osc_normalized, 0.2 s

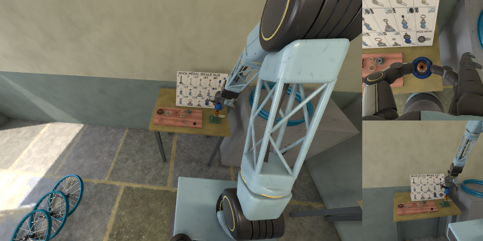R 714 -13 194, 53 -6 -84, -11 -99 0, 37, tips 0 -32 159, 30 103 173, 0 28 160, -30 96 176. Camera 14 209 867, 61 5 -79, 8 -100 0

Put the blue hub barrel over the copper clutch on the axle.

[0.001, 0.003, -0.133, 0.000, 0.000, 0.000, 0.71, 0.000, 0.000, 0.000, 0.000, 0.000, 0.000, 0.000, 0.000, 0.000, 0.000, 0.000, 0.000]
